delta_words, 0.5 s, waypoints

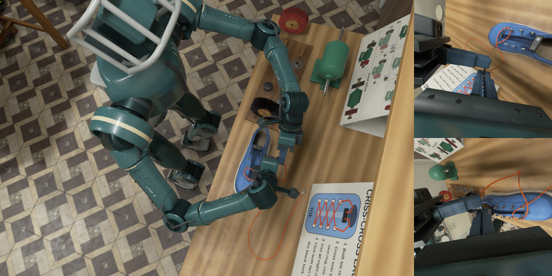R 107 1041 272, 20 74 64, -16 67 -72, 2. L 140 1038 274, -14 79 -59, 20 61 77, 4. Base. Camera 1252, -9 94 32, 100 10 0

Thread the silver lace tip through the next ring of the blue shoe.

R right 0 open 5 L right 0 close 4 B500500500
